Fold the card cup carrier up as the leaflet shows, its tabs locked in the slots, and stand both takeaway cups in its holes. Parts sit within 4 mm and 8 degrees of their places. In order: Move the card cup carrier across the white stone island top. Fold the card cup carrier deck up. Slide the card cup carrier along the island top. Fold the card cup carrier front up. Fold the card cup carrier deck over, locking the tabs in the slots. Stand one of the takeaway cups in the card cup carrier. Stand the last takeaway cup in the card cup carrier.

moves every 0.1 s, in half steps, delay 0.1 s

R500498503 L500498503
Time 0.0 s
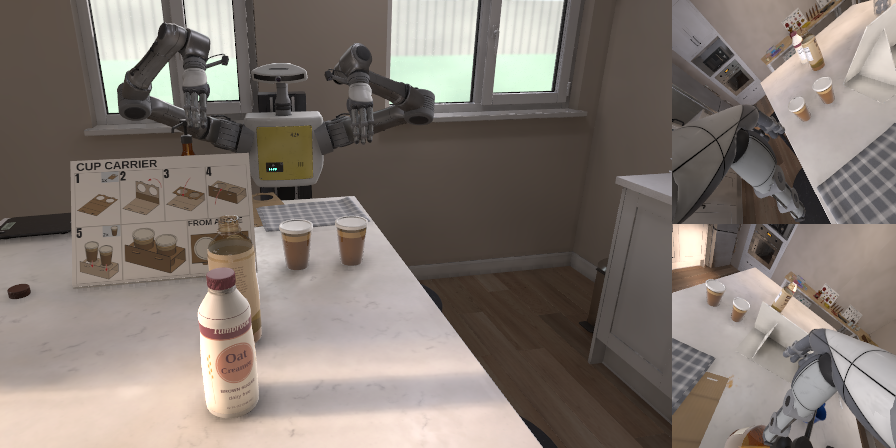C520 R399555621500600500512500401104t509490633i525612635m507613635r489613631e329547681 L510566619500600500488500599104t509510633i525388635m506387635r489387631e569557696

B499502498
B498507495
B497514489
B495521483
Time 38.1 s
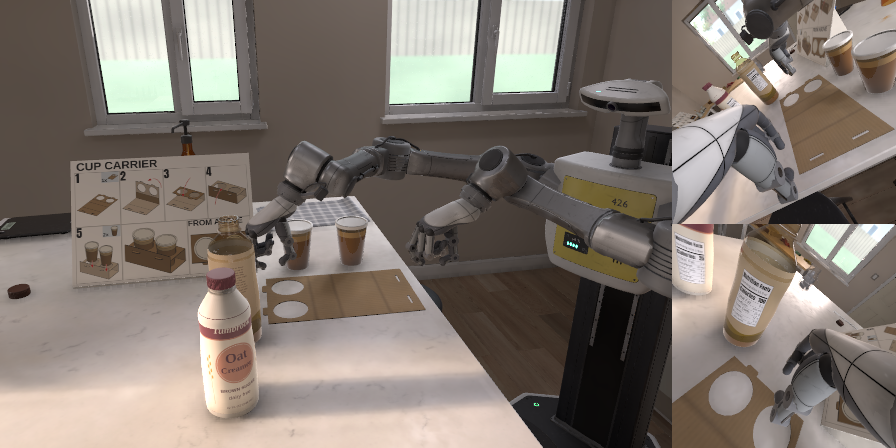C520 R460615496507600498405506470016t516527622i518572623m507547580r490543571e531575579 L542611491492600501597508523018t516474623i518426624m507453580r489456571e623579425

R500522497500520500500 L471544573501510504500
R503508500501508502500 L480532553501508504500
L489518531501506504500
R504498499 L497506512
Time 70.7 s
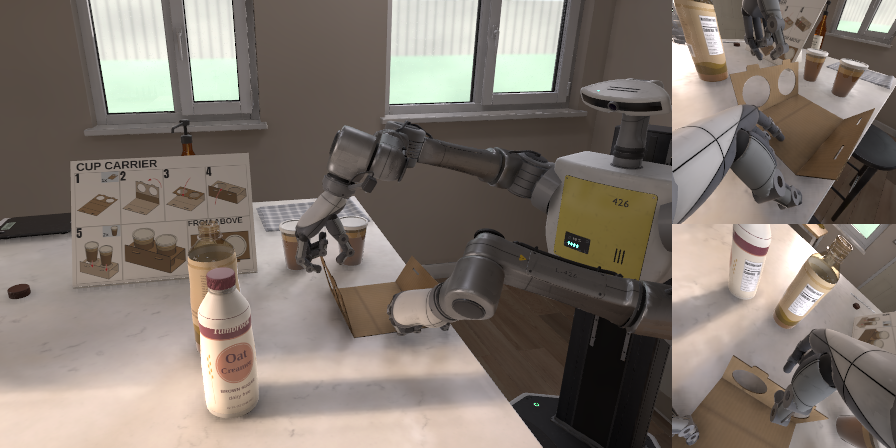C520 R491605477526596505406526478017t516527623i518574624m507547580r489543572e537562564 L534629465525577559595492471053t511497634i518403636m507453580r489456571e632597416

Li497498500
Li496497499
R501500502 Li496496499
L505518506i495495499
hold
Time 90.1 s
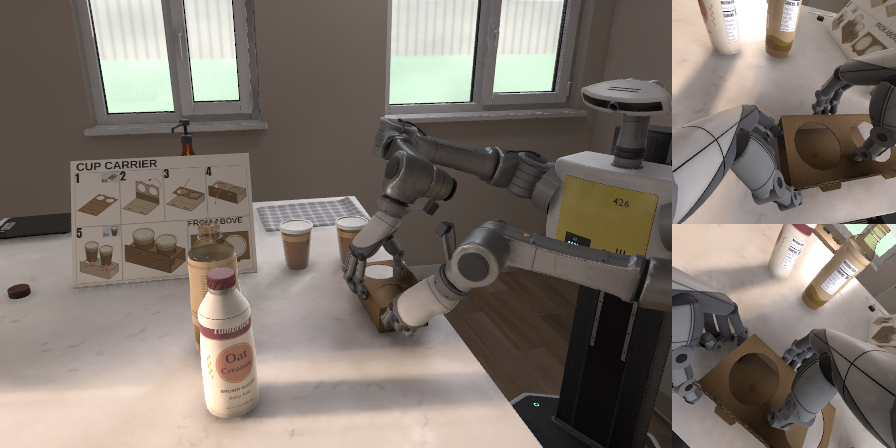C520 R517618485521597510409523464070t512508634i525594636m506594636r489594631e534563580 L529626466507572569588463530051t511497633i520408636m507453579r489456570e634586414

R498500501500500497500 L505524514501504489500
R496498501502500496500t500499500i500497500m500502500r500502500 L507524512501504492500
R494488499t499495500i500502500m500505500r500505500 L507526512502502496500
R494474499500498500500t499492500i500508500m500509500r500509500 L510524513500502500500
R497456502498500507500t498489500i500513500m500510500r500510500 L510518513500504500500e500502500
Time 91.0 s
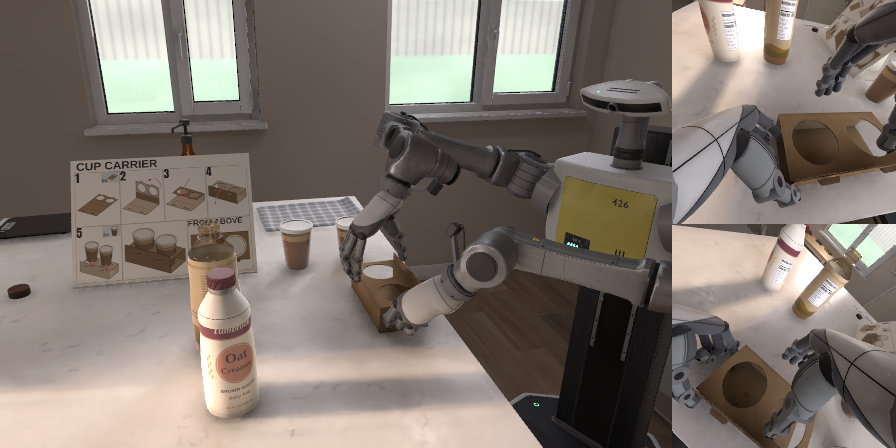C520 R517606486514599507408515464099t509493634i525608636m507609636r489609631e536557582 L530626467502573568591470530048t511493634i518406636m507453579r489456570e638586411

R502442549491494517500 L509486485t499503500i499497500
R475458560494486512500t500499500e508490572 L511484469m500500501r500500501
R451472568496480505500 L513482457t499504500i499496499
R460486549500486500500 L510484470498500501500
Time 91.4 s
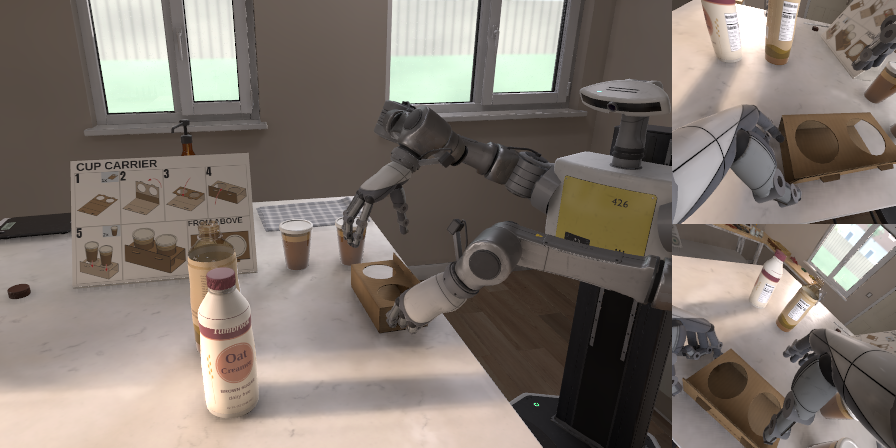C520 R516594495500600500409500458104t509490633i525612635m507613636r489613631e538553596 L531624464503573568591469529050t511494634i516404636m507453579r489456570e639585410

Li500499500
L503498498t500501500
R503500498500500500500
hold
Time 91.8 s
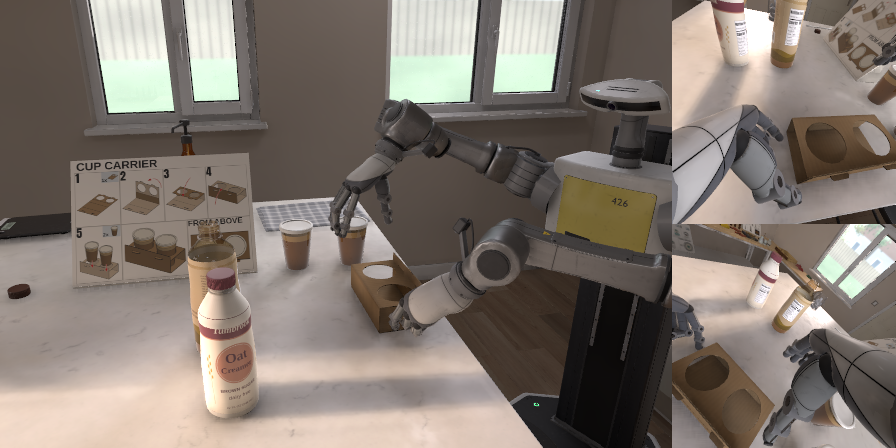C520 R510592501500600500412500453104t509490633i525612635m506613636r489613631e539553603 L532622460503573568591469529053t511496634i516401635m507453580r489456571e641584409

hold
R474492532500490500500 L511478481499500506500
R445484563500480500500 L519458460499500511500
R432480578500478500500 L526440452495500514500
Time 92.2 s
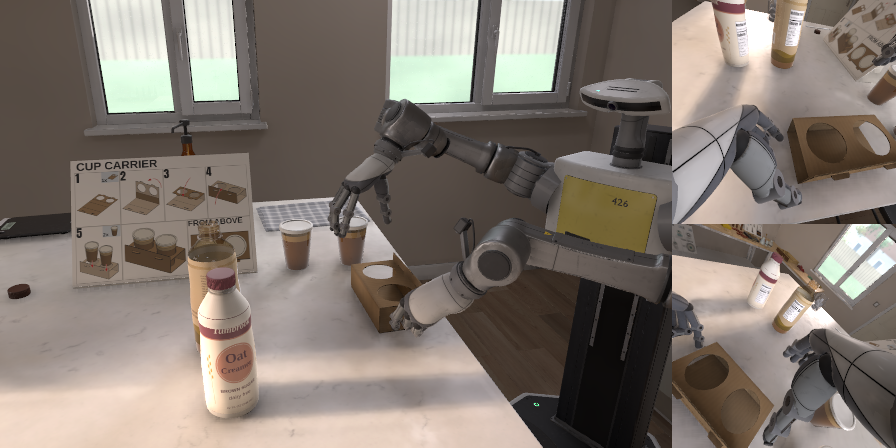C520 R508592503500600500413500450104t509490633i525612635m506613636r489613631e539554606 L533621459502573568591471529053t511496634i516402636m507453580r489456571e642584408

R429480578498476501500 L534430456491502515500
R429482578498476501500 L545426460482502509500
R430482577500478500500e514504537 L557428469471504505500
R430482577500478500500e511502527 L568430480462504499500
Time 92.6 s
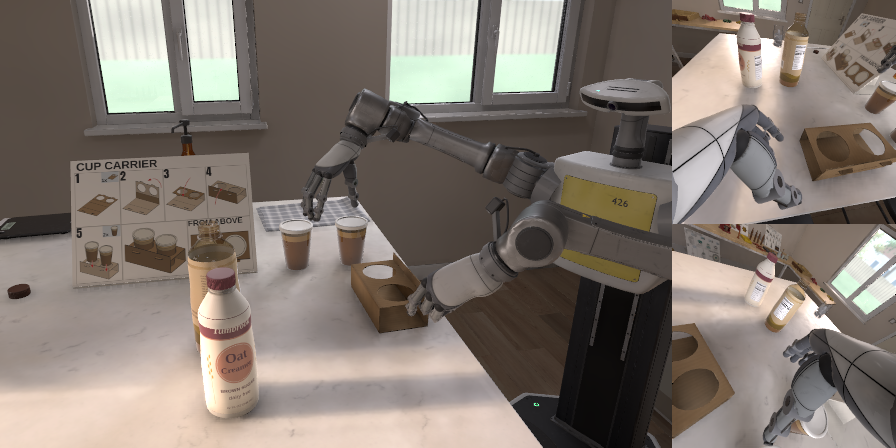C520 R493588520500600500424500435104t509490633i525612635m506613636r489613631e542557619 L539607448495578562594482530053t511496634i516402636m507453580r489456571e652578404

R432482575501476502500e506506518 L577430486455504497500
R434482574501478502500e501508507 L580428486452506497500
R439484568498480501500e498504501 L580432486451506495500
R452488550498484501500e495504494 L579434487452504494500
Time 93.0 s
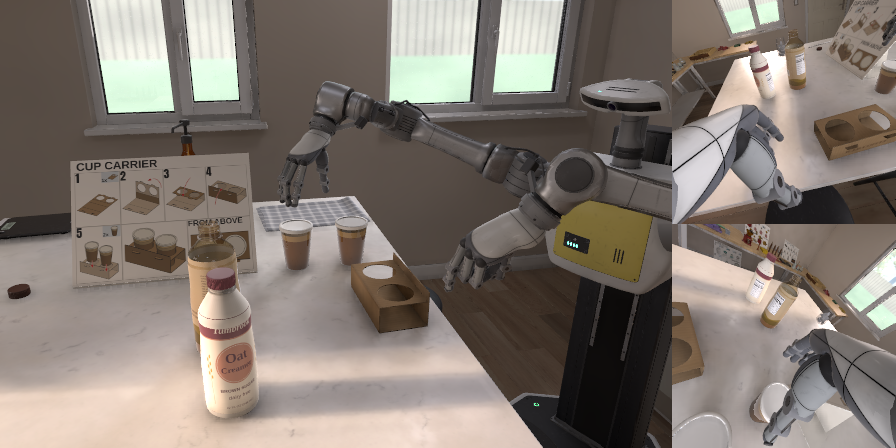C520 R478585536500600500436500423104t509490633i525612635m506613636r489613631e545557625 L554593443496594535594492532053t511497634i516402636m507453580r489456571e663564402

R470492533501490502500 L573440489456504496500
R487494515 L555452490466504496500
L538470493479504496500
L520486497489502496500
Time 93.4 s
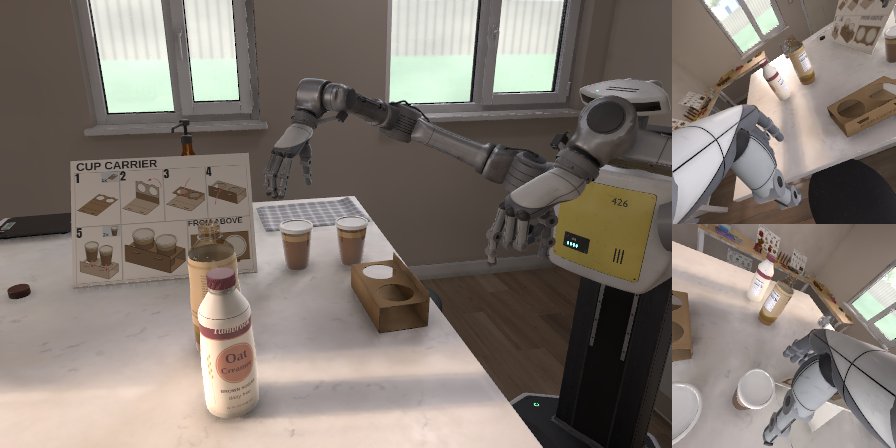C520 R470583545500600499442500418104t509490633i525612635m506613636r489613631e544558624 L569581440498600505595500531053t511497634i516402636m507453580r489456571e671552404

hold
hold
hold
hold
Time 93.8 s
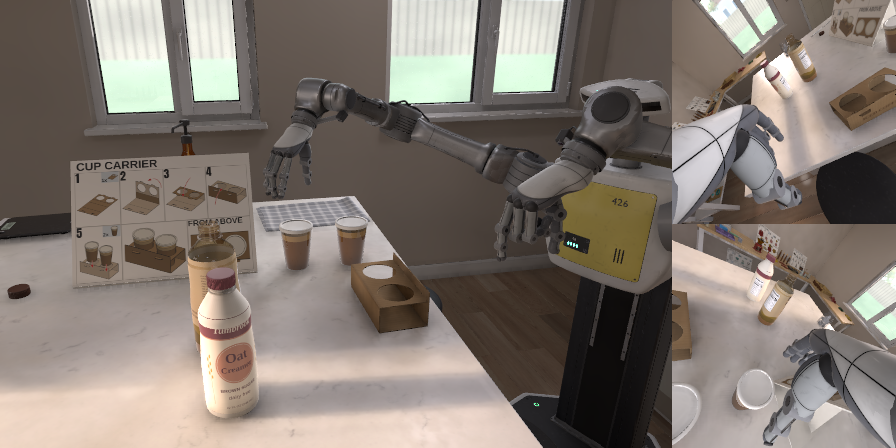C520 R470583544500600500442500418104t509490633i525612635m506613636r489613631e544558624 L571579439500600500595500530053t511497634i516402636m507453580r489456571e672551404

hold
R506496501
R507496499
hold
hold
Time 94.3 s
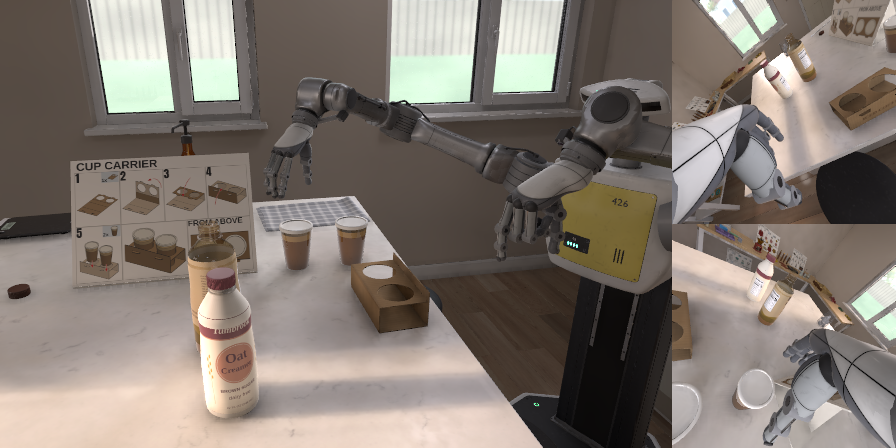C520 R470583544500600500442500418104t509490633i525612635m506613636r489613631e544558625 L571579439500600500595500530053t511497634i516402636m507453580r489456571e672551404

hold
R504506495
R505518491
R511536484
R511552479
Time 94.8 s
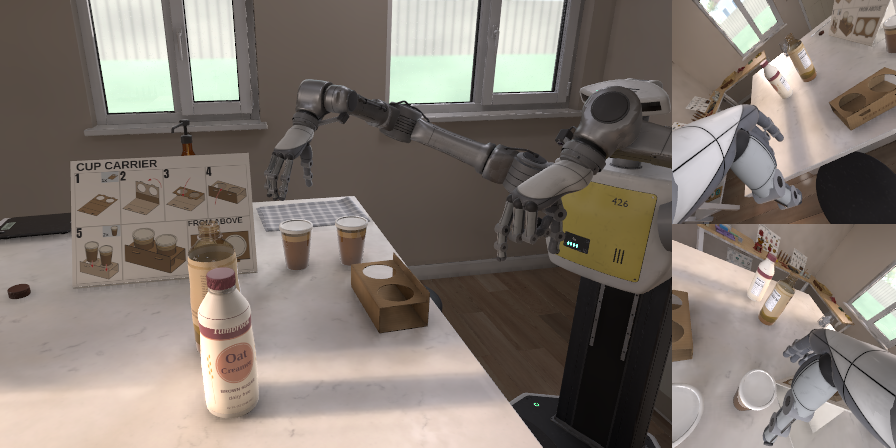C520 R471585543500600500442500418104t509490633i525612635m506613636r489613631e544558625 L571579439500600500595500530053t511497634i516402636m507453580r489456571e672551404

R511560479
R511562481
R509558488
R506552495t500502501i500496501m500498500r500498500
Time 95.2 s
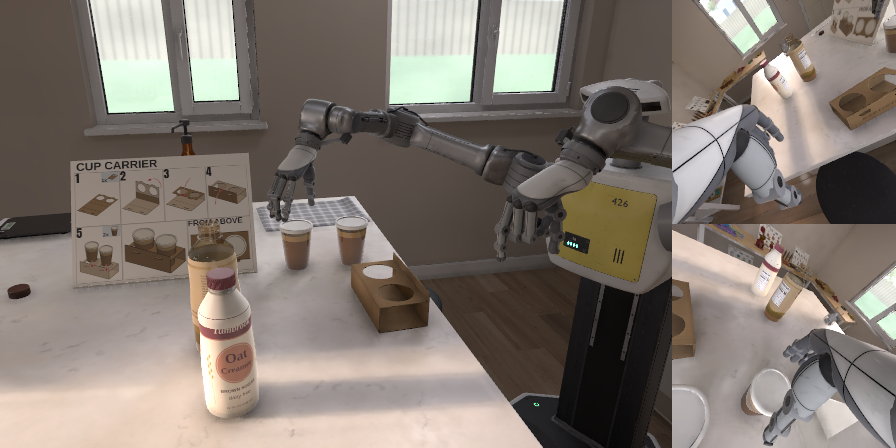C520 R472597539500600500442500418104t509490633i525612635m506613636r489613631e543562626 L571579439500600500595500530053t511497634i516402636m507453580r489456571e672551404

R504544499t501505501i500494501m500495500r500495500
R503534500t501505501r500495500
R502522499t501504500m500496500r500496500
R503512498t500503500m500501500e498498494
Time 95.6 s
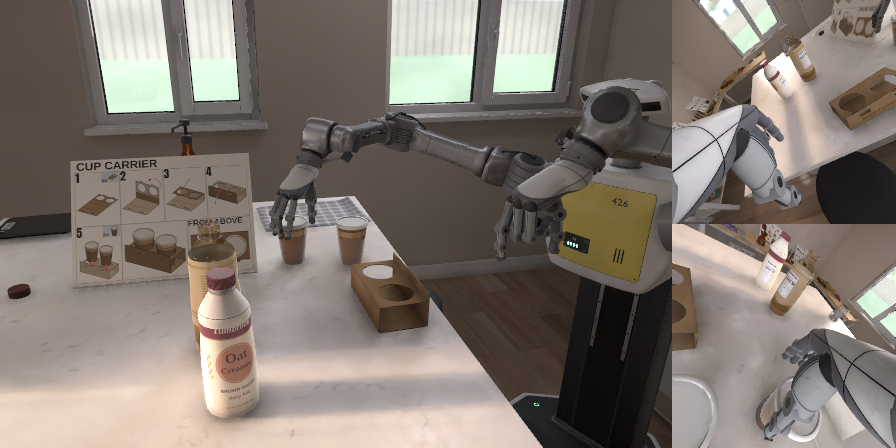C520 R473607539500600500442500418097t509494634i525607636m506609636r489609631e543566627 L571579439500600500595500530053t511497634i516402636m507453580r489456571e672551404

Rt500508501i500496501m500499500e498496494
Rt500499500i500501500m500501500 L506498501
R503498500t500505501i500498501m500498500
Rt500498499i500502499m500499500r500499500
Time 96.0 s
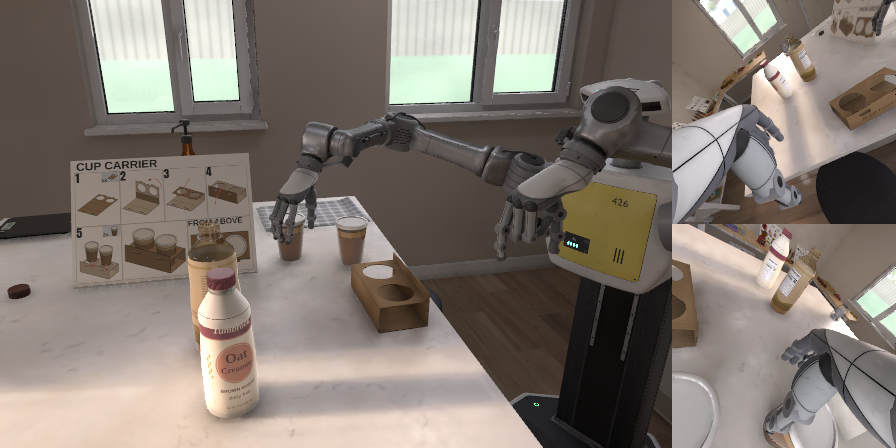C520 R473609538500600500442500418090t510500635i525604636m506608636r489607631e543565627 L571579439500600500595500530053t511497634i516402636m507453580r489456571e672551404

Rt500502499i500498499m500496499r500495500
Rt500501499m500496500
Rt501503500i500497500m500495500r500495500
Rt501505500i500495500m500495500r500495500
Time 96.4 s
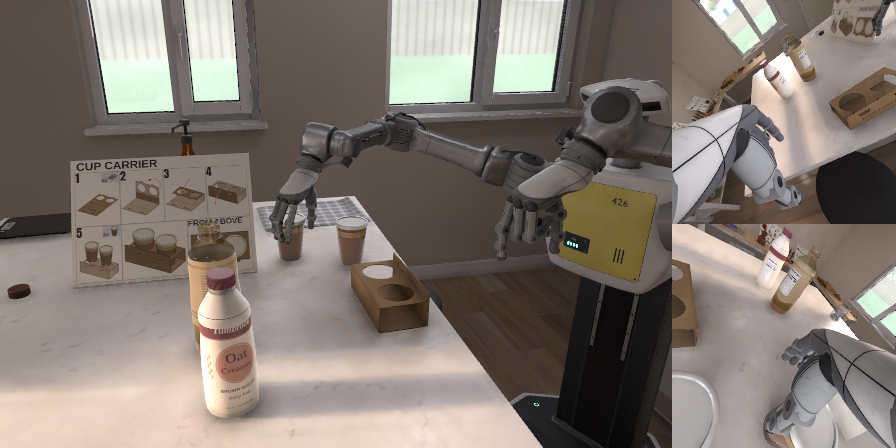C520 R473609538500600500442500418088t510500634i525604635m506605635r489603631e543565627 L571579439500600500595500530053t511497634i516402636m507453580r489456571e672551404

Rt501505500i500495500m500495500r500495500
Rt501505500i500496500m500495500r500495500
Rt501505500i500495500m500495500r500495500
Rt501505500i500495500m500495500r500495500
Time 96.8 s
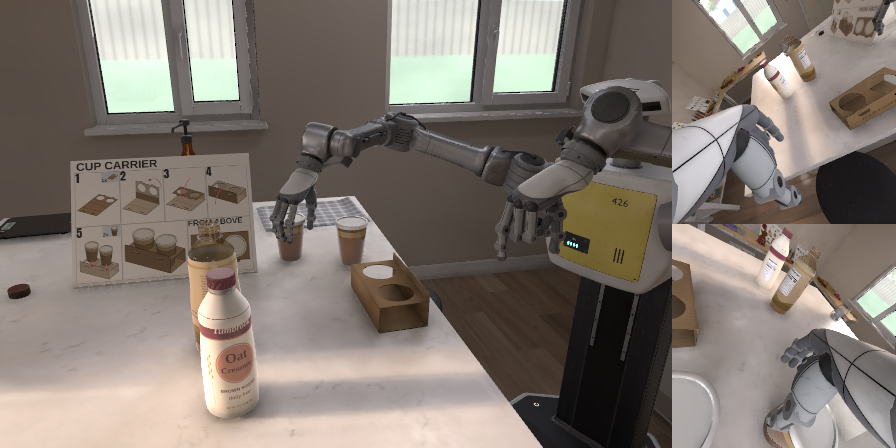C520 R473609538500600500442500418077t511506634i525599635m506599635r489598631e543565627 L571579439500600500595500530053t511497634i516402636m507453580r489456571e672551404

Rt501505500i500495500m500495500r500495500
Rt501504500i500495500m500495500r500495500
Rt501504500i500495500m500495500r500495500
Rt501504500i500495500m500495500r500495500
